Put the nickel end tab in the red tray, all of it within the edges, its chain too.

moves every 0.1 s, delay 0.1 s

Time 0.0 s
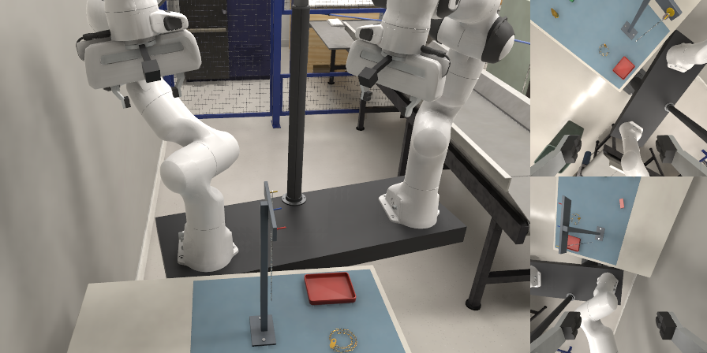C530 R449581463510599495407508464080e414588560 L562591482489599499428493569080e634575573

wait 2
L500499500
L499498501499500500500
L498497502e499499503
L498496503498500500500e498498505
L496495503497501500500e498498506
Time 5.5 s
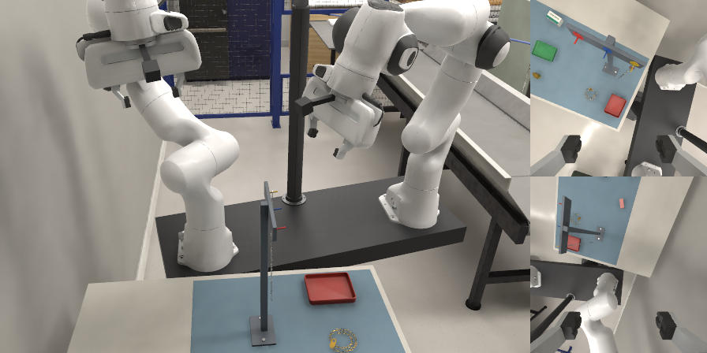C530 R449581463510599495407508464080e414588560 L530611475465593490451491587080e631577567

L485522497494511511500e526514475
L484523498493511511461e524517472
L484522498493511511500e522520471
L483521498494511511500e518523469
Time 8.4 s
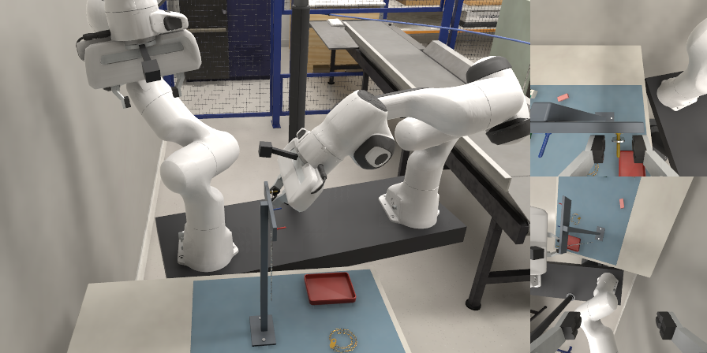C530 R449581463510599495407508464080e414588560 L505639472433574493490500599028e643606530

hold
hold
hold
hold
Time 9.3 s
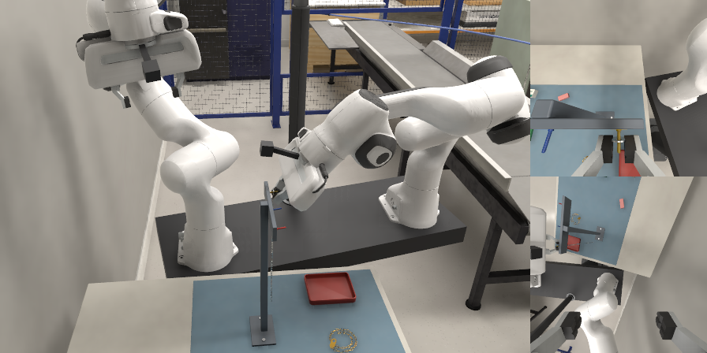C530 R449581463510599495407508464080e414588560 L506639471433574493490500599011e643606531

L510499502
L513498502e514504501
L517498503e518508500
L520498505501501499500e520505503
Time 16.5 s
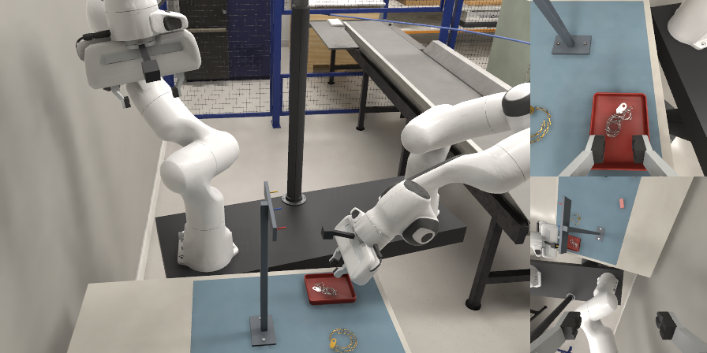C530 R449581463511599495407508464080e414588560 L546701488438578493490500599028e673621534

L511488501
hold
hold
hold
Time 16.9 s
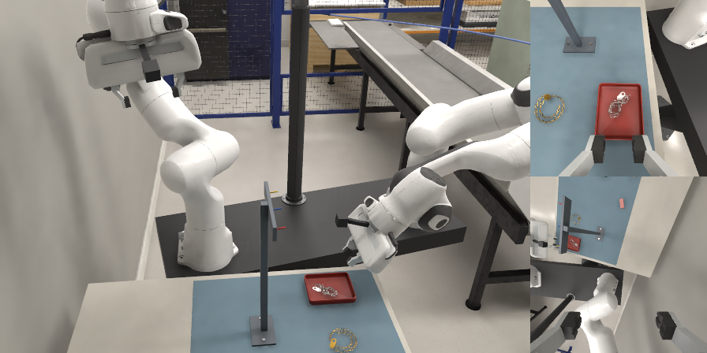C530 R449581463510599495407508464080e414588560 L552695489438578493490500599028e680620540

L500500500
hold
hold
hold
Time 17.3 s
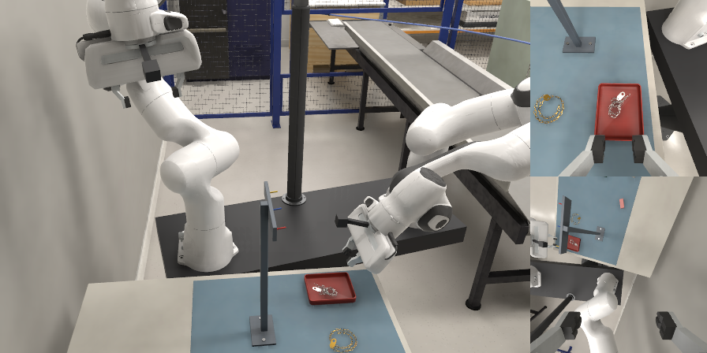C530 R449581463510599495407508464080e414588560 L552695489438578494490500599028e680620540

hold
hold
hold
hold
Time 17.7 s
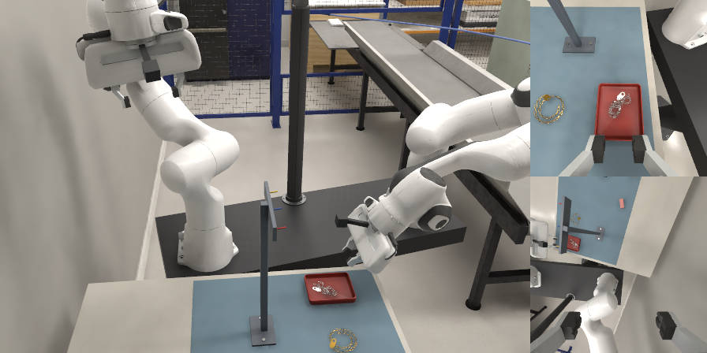C530 R449581463510599495407508464080e414588560 L552695489438578494490500599028e680620540

hold
hold
hold
hold
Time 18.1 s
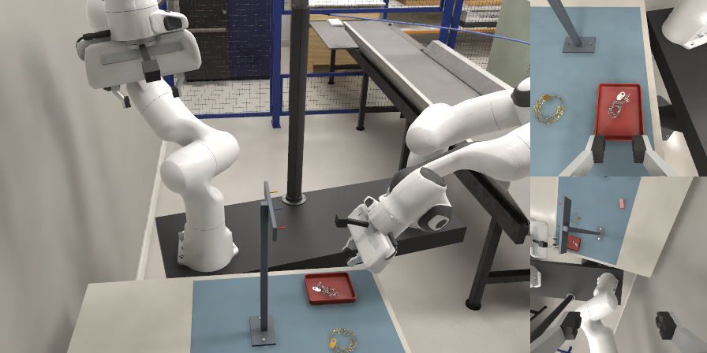C530 R449581463510599495407508464080e414588560 L552695489438578494490500599028e680620540

hold
hold
hold
hold
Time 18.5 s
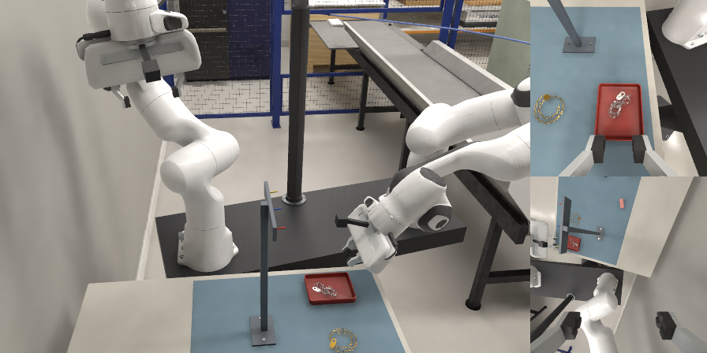C530 R449581463510599495407508464080e414588560 L552695489438578494490500599028e680620540

hold
hold
hold
hold
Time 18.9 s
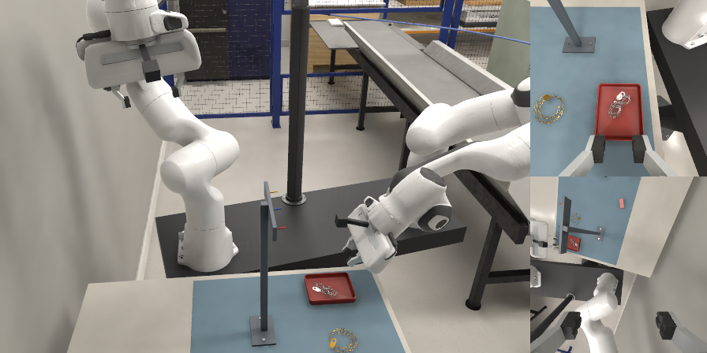C530 R449581463510599495407508464080e414588560 L552695489438578494490500599028e680620540

hold
hold
hold
hold
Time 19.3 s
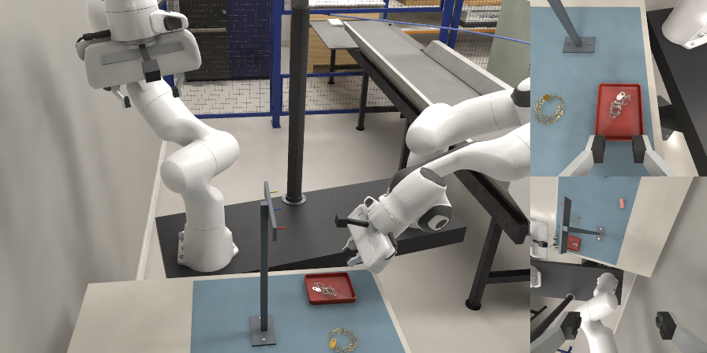C530 R449581463510599495407508464080e414588560 L552695489438578494490500599028e680620540

hold
hold
hold
hold
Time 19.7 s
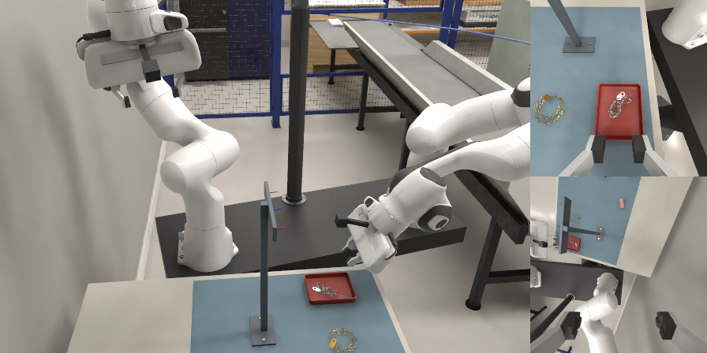C530 R449581463510599495407508464080e414588560 L552695489438578494490500599028e680620540

hold
hold
hold
hold
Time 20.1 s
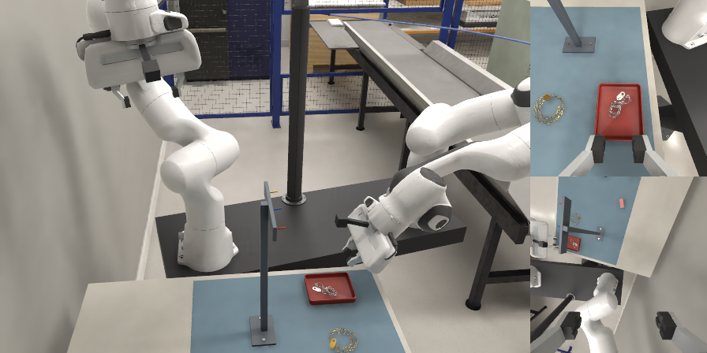C530 R449581463510599495407508464080e414588560 L552695489438578494490500599028e680620540

hold
hold
hold
hold
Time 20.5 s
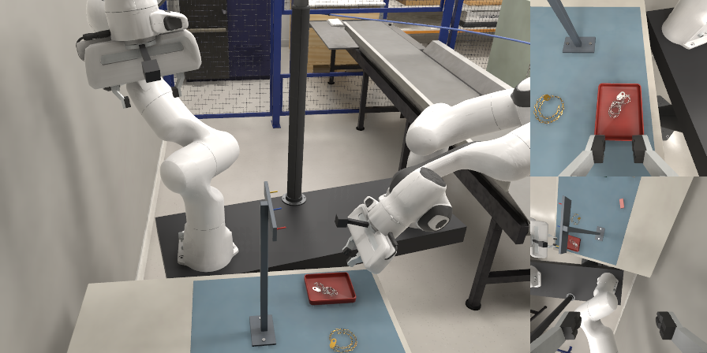C530 R449581463510599495407508464080e414588560 L552695489438578494490500599028e680620540

hold
hold
hold
hold
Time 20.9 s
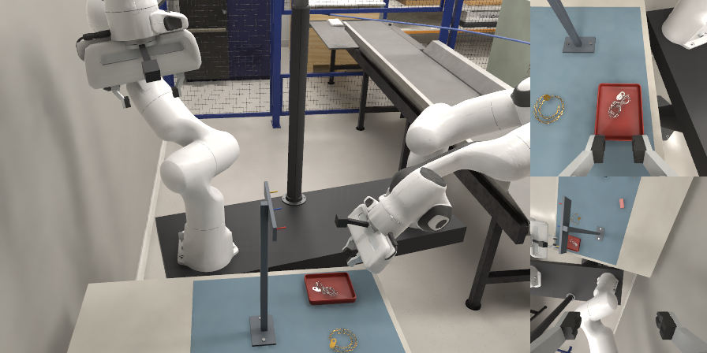C530 R449581463510599495407508464080e414588560 L552695489438578494490500599028e680620540

hold
hold
hold
hold
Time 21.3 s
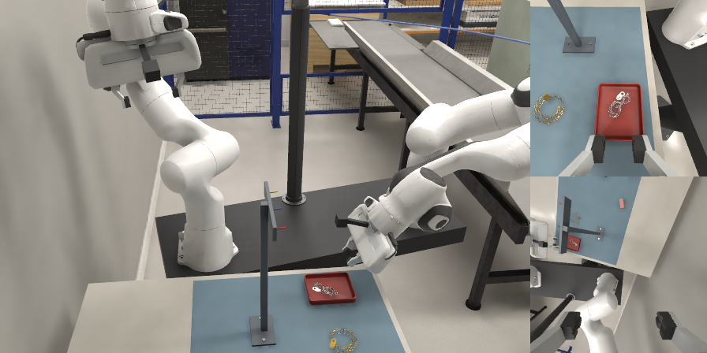C530 R449581463510599495407508464080e414588560 L552695489438578494490500599028e680620540

hold
hold
hold
hold
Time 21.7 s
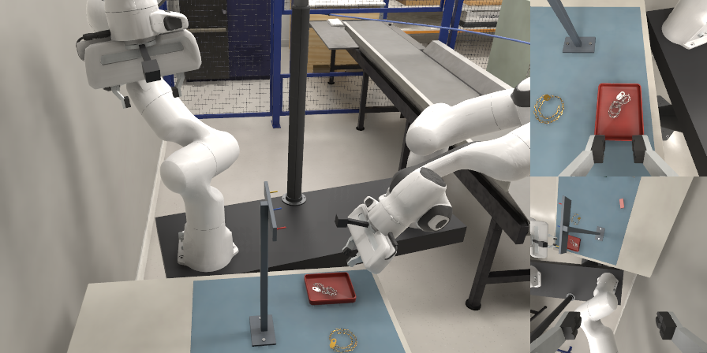C530 R449581463510599495407508464080e414588560 L552695489438578494490500599028e680620540

hold
hold
hold
hold
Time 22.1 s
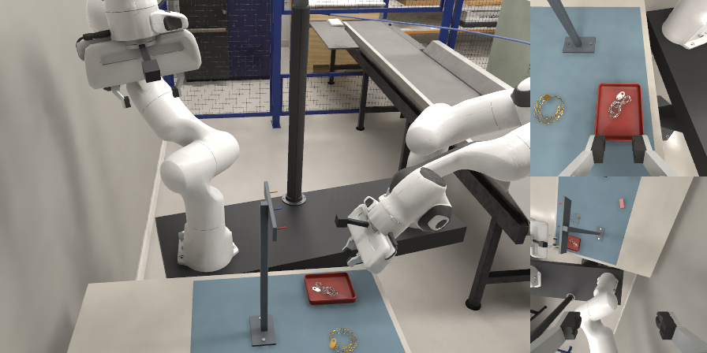C530 R449581463510599495407508464080e414588560 L552695489438578494490500599028e680620540

hold
hold
hold
hold
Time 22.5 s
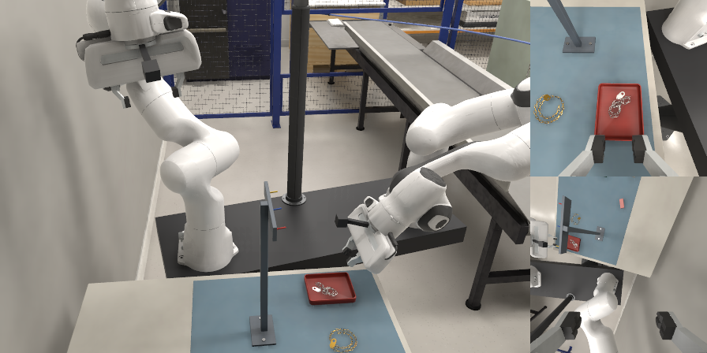C530 R449581463510599495407508464080e414588560 L552695489438578494490500599028e680620540

hold
hold
hold
hold
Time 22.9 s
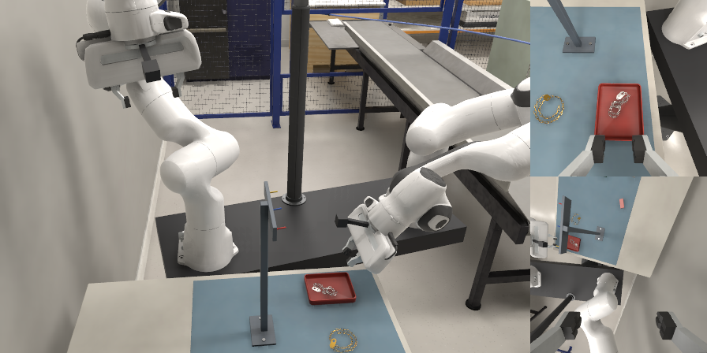C530 R449581463510599495407508464080e414588560 L552695489438578494490500599028e680620540

hold
hold
hold
hold
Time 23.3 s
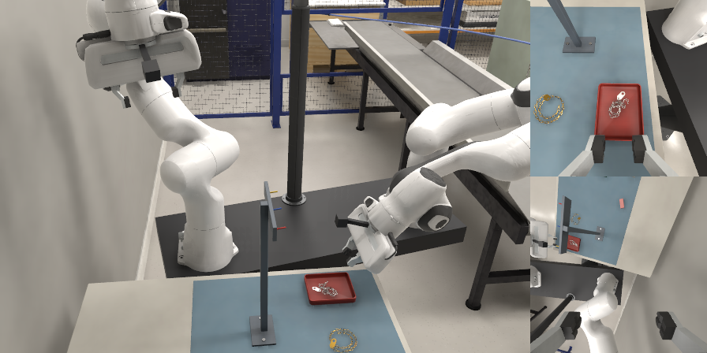C530 R449581463510599495407508464080e414588560 L552695489438578494490500599028e680620540

hold
hold
hold
hold
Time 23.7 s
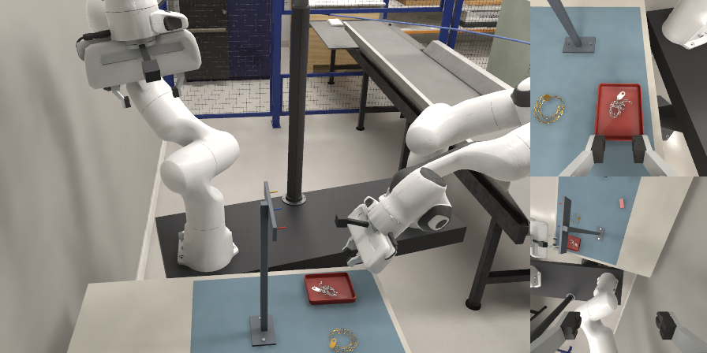C530 R449581463510599495407508464080e414588560 L552695489438578494490500599028e680620540

hold
hold
hold
hold
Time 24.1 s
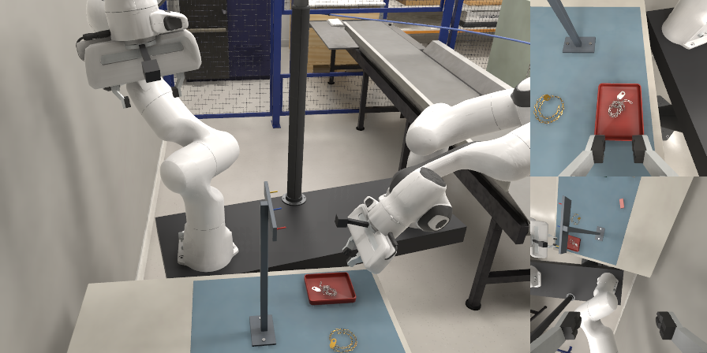C530 R449581463510599495407508464080e414588560 L552695489438578494490500599028e680620540

hold
hold
hold
hold
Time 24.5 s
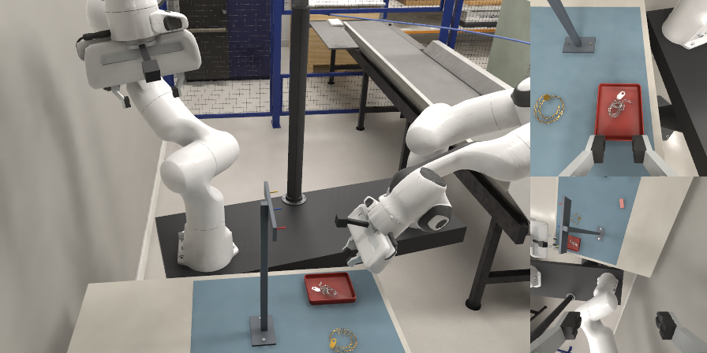C530 R449581463510599495407508464080e414588560 L552695489438578494490500599028e680620540

hold
hold
hold
hold
